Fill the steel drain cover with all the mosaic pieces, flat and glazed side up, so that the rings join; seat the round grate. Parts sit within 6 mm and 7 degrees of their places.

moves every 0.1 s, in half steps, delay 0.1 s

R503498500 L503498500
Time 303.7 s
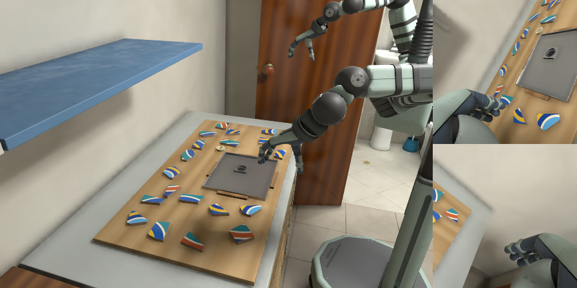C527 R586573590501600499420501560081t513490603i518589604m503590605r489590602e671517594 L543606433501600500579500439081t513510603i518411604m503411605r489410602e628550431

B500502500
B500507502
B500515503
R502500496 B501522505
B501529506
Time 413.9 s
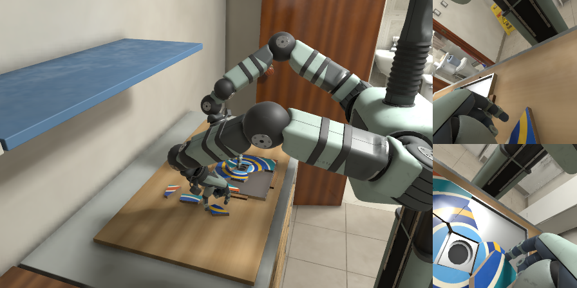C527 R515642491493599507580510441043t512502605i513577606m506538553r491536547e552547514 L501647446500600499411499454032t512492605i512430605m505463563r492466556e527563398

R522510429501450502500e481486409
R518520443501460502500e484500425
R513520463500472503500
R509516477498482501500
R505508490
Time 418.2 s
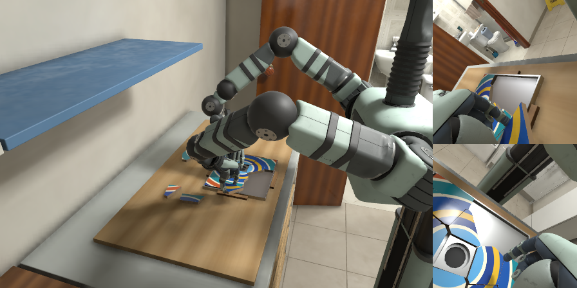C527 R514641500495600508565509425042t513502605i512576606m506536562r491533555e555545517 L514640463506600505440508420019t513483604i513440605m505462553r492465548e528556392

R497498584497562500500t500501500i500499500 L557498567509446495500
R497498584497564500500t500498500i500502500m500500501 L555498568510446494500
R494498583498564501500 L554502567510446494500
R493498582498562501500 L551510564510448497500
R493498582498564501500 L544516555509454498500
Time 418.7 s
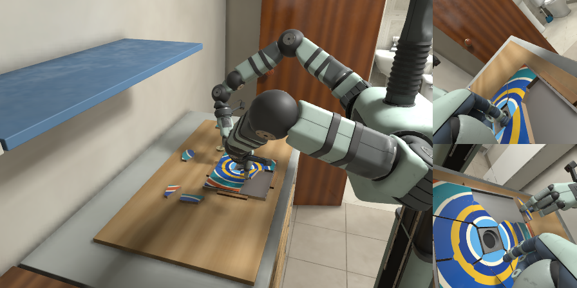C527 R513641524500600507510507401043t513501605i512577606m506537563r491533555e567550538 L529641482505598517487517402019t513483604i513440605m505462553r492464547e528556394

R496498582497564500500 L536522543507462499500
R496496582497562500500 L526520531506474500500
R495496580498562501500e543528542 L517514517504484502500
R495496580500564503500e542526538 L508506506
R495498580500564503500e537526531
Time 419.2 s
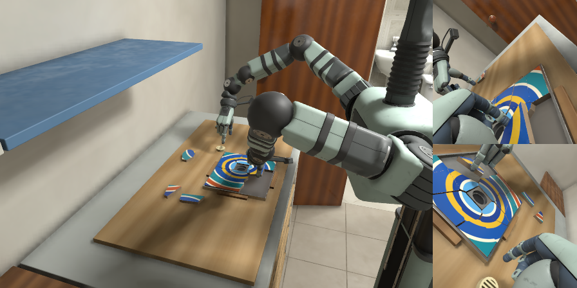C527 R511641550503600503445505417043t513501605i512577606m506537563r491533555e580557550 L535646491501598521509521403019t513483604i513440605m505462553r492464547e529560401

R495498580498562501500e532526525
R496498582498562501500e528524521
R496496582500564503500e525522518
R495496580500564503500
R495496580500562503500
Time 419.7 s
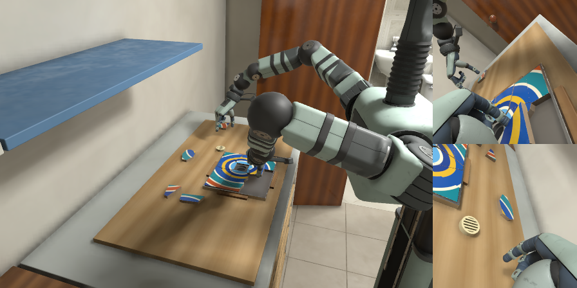C527 R509641574503600500407503464043t513501605i512577606m506537563r491533555e589563556 L535646491501598521509521403019t513483604i513440605m505462553r492464547e529560401

R496500579501562502500
R496510579501562502500
R496518576501560504500
R497522565501552504500
R497522552501542502500
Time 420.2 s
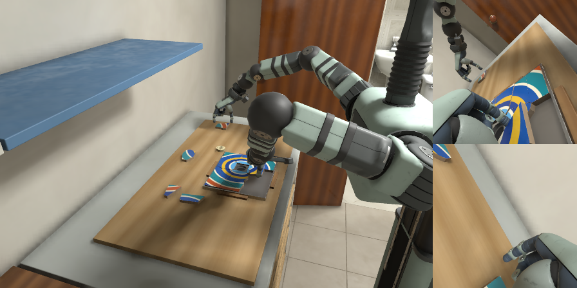C527 R508645593501600499401501515043t513501605i512577606m506537563r491533555e588568558 L535646491501598521509521403019t513483604i513440605m505462553r492464547e529560401

R498518535501530502500
R500514518501518502500
R502506506
R503500500 L503498497t500485497
hold
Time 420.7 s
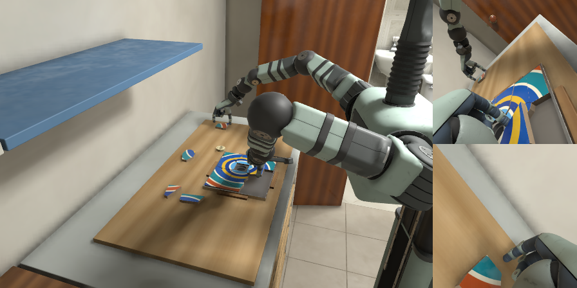C527 R507649599500600499405501530043t513501605i512577606m506537563r491533555e585571557 L535646490501598521509521403019t513483604i513440605m505462553r492464547e529560401

hold
hold
hold
R503496495
R502494493
hold
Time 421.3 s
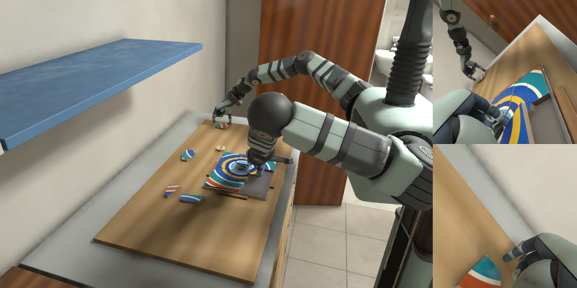C527 R507648599500600499404500530043t513501605i512577606m506537563r491533555e586570557 L535646490501598521509521403019t512483604i513440605m505462553r492464547e529560401

hold
hold
R504510499 L502502499500498497500
R504520499500502500500 L500506497
R503516497t500503500i500497500 L500512497
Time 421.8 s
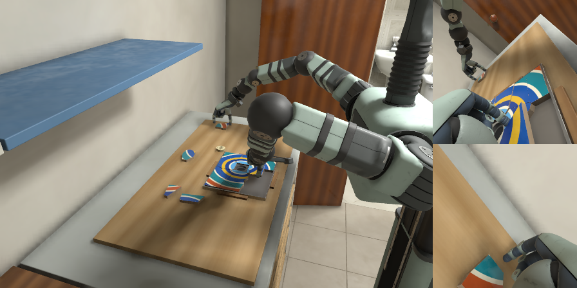C527 R508651599500600499405501530043t513501605i512577606m506537563r491533555e585572557 L535647490502598521510521403019t512483604i513440605m505462553r492464547e528560401

R503510497500500500500t500506500i500493500 L502514499
Rt500510500i500490500 L502512499
Rt500509500i500491500
R502496496t500508500i500498500 L500502500
Rt500499500i501499500m500500499 L498500501t501489498i501510498
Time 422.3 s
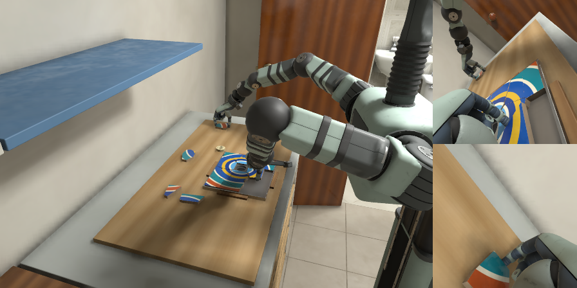C527 R508653599501600499405501530031t512509605i512569606m506537563r491533555e585573557 L535650491502598521510521403019t512483604i513440605m505462553r492464547e528563402

Rt500504499i501493499m500500498r500501499 Lt500496499i500503499
Rt501509499i502486498m500500497r500500497 L499498498t500501500i500499500
Rt501512499i501486498
Rt501516498i501485498m500500497r500500498 L502500499t500501500
R503492497m500500497r500500498 Lt500501500i500499500
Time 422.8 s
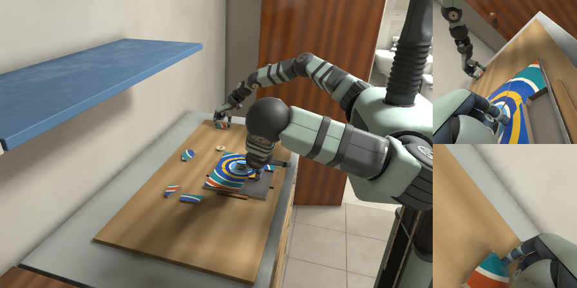C527 R508653599501600499405501530030t512509605i513567605m506537560r491534552e585573557 L534650491502598521510521403022t512485604i513438605m505462553r492464547e528563403

R503488495r500500498 Lt500503500i500497500
R506478485500504500500i501485498m500500497r500500498 L502498499t500504500i500496500
R508468472500510500500 L500496497t500505500
R511464451500518500500m500500497r500501498 L502492496i500499500
R515464427502526499500e536476506 L502488496t500501500m500500502r500501502
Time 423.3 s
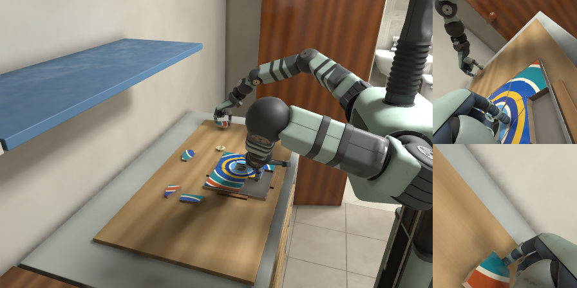C527 R509647593500600499407501537030t513510605i512567605m506537555r491534550e590567558 L534649491502598521510521403028t512489604i513435605m505462553r492464547e528562402

R519466405500532497500 L503484497m500500505r500501504
R522470390499538498500m500501498r500501498 L502480496t500498500i500499500m500502506r500501505e499494493
R521482383499542498500 L495474488500498500500m500501506r500501505
R521492380499542498500 L491470477499494498500t501500500i500498500m500500505r500501505
R521498380499542498500 L481472456497490500500
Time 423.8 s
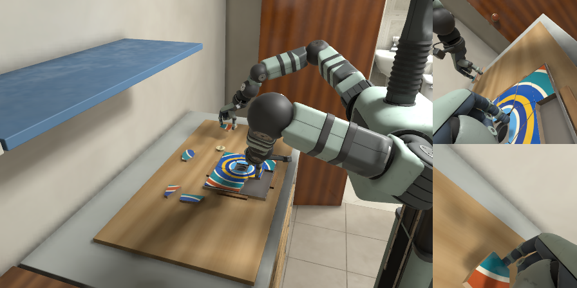C527 R514641564501600499426502568030t513510604i512567605m506538553r491535547e591559556 L533643489502598521512521403027t512488604i513434605m505464560r492466553e528558399

R520500378499544498500 L473474437496486501500t500501500
R522500377499544498500 L464484418494482500500m500500501
R522498377497544500500e399454402 L458494404493478501500
R521498380497544500500e403442373 L455498397493476501500
R523498381497544500500e415448357 L456498396492476499500
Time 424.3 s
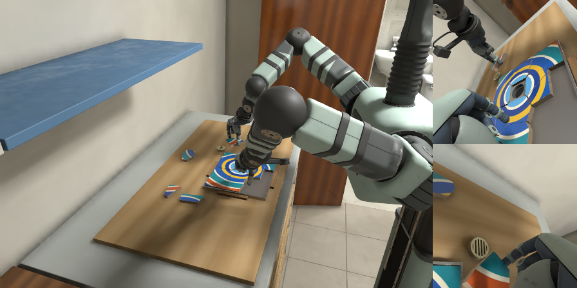C527 R519641527501600497463503593030t513510604i512567605m506538553r491535547e565545532 L521640463498599515532515407028t513489604i513433605m505463562r492466555e530551381

R523498381497544500500e434464357 L453500395492476499500
R523498381497544500500e452478360 L455500397493476498500
R521498380498544501500e465494378 L455494397493476498500
R521500383498544501500e475504390 L453490395492476499500
R522502384497542500500e482510398 L452486397490476498500
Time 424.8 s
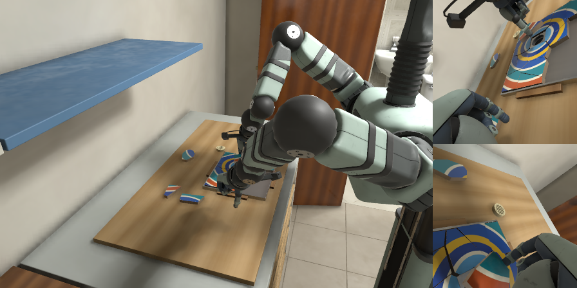C527 R524641497500600496500504600030t513510604i512567605m506538553r491535547e552539496 L508639437497600508551509415028t512489604i513433605m505463562r492466555e537547359

R521506388497540500500 L453486398492476496500
R519516405497536500500 L453486401493476498500
R516522423499530498500 L455486407493478498500
R511520448499520498500 L463486419493480498500e526502462
R507516471498512501500 L470488434495484497500e520504470
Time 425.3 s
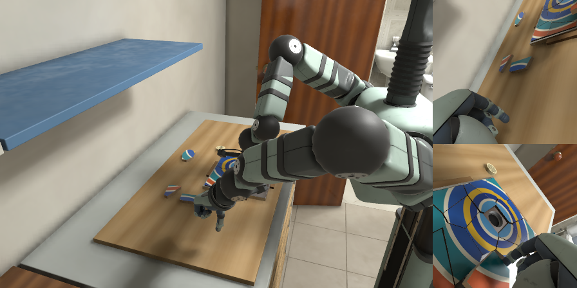C527 R529646472499600495531505595030t513510604i512567605m506538553r491535547e548547479 L495635407499600501570501429028t512489604i513433605m505463562r492466555e546546344

R505508488 L478492456496488498500
L489496475497494500500
L495496488
hold
R501500502 L503498503500498500500
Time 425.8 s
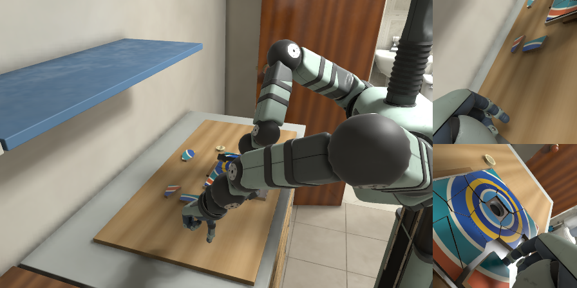C527 R529647471499600495532505594030t513510604i512567605m506538553r491535547e548548478 L492634402500600500573500431028t512489604i513433605m505463562r492466555e548546341

hold
hold
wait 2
R503498503
R502500506 L504498505
hold
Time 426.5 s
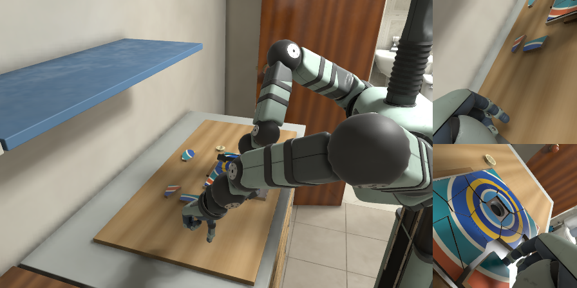C527 R529647471499600495532505595030t513510604i512567605m506538553r491535547e547548478 L492634402500600500573500432028t512489604i513433605m505463562r492466555e548546342

hold
hold
R504502502
R505506503500500503500
R504508505
R503508503
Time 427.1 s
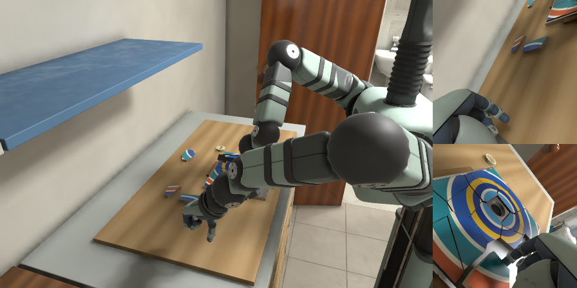C527 R529648472498600495532506595030t513510604i512567605m506538553r491535547e547549478 L492634403500600500573500432028t512489604i513433605m505463562r492466555e548546342

R503508500
R503506500
R500502500
R497500500t500511499i501488499r500501500
R497500500t500504500i500496500r500501500
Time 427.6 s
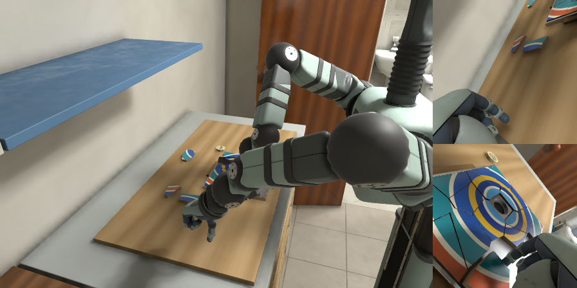C527 R529650471498600495532506595030t513510604i512567605m506538553r491536547e546550478 L492634403500600500573500432028t512489604i513433605m505463562r492466555e548546342

Rt500499500i500501500r500499500
R500498500r500499500
R501498502t500499500i500501500
Rt500499500
Rt500497500i500502500
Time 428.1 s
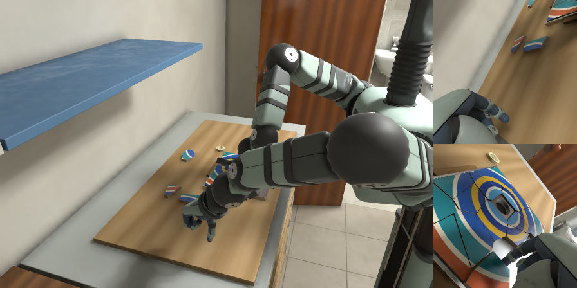C527 R528650471498600495532505595033t512508605i512569605m506538553r491535547e546550477 L492634403500600500573500432028t512489604i513433605m505463562r492466555e548546342

Rt500497500i500504500m500500502r500500501
R501496502m500499505r500499504
R501492502m500498506r500500505
R503490500i501501500m500499506r500500505
R504486502m500500505r500499505
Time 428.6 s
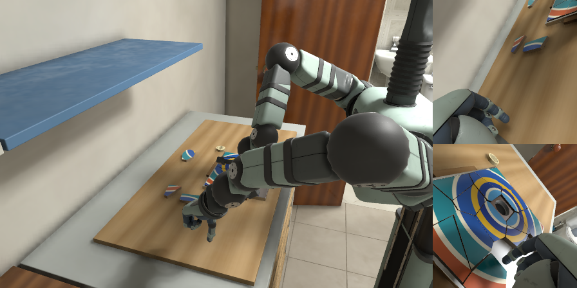C527 R528649471497600495532506595037t512505605i512573605m506536558r491535551e547549477 L492634403500600500573500432028t512489604i513433605m505463562r492466555e548546342

R503482503 L501498504
R496474508500494500500 L498500513
R489470515500486500500t500499500i500501500 L492502525502498499500
R478474529500476500500m500500501 L485506544505494496500
R464482544502464499500 L476512565508490494500
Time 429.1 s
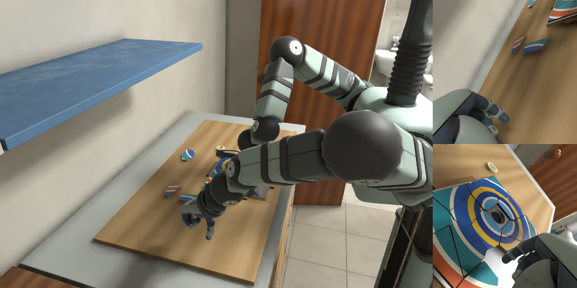C527 R525642474498600495522505597039t512504605i513574605m506536562r491534555e550544479 L490635408501600501575500434028t512489604i513433605m505463562r492466555e544546346

R451490557502452499500i500501500 L466516584509488492500
R444496563501444502500 L459518597511486491500
R442498568501440502500 L459518606514484491500
R440498569503438500500 L460516607514484491500
R440496569503438500500 L459510606514484491500
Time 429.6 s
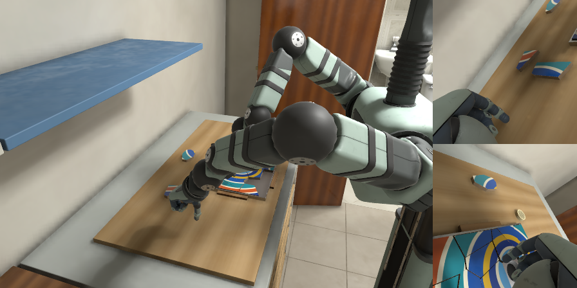C527 R511641490501600496475504597040t513504605i513575605m506536562r491534555e552539488 L480640432509599512582499443028t512489604i513433605m505463562r492466555e531552368

R440498569501438502500 L459504606513484494500e469546581
R440498569501438502500 L459506603513484494500
R439498567501436502500 L461512599513486494500
R439498567501436502500 L466518587512488495500
R439500567501438502500 L473522570510488497500
